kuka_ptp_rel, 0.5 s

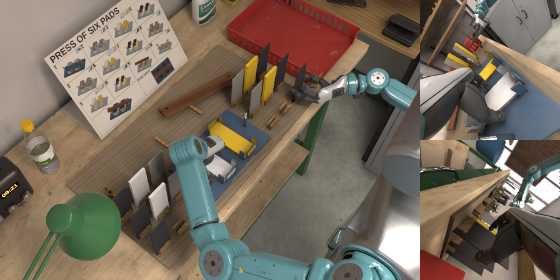R joints -10 40 13 111 108 -38 -150, 488 -332 980, 98 2 -17, -2 100 1, 39, tips 15 9 125, 15 84 126, 6 43 72. L joints 60 14 -46 71 71 -77 -56, 554 43 938, 13 -1 -99, 0 100 -1, 39, tips 15 -9 125, 15 -84 126, 6 -43 74. Torso joints 337. Base. Camera 114 597 2107, 35 -43 -83, -79 -62 0

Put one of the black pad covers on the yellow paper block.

R: PTP_REL {A1 0.45, A2 0.04, A3 -0.32, A4 -0.26, A5 -0.14, A6 0.04, A7 0.13}
R: GRIP(36.1)
R: SET_thumb({thumb_x 0.0, thumb_y 3.0, thumb_z 0.0})
R: SET_index({index_x 0.0, index_y -2.8, index_z 0.0})
R: SET_middle({middle_x 0.0, middle_y -0.1, middle_z 1.2})
L: GRIP(39.7)
